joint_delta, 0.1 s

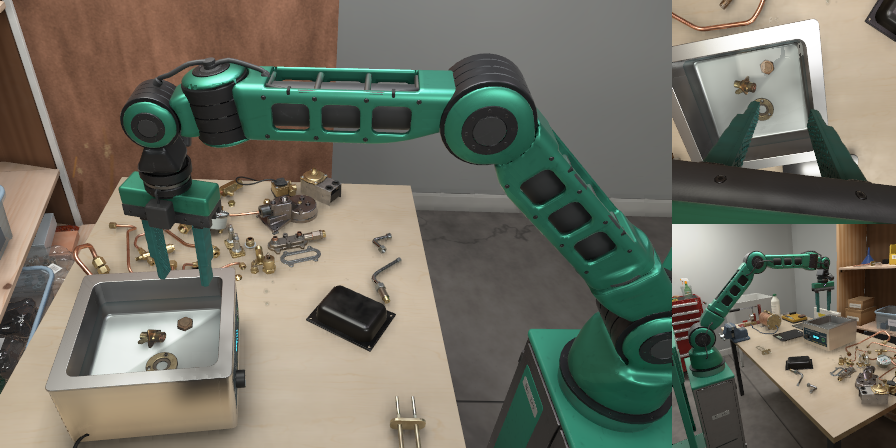R joints 4 39 -2 61 -7 79 -78, 982 -117 241, 0 0 -100, -98 20 0, 60. Camera 774 501 830, -3 -79 -62, -100 1 4

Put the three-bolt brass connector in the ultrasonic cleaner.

done
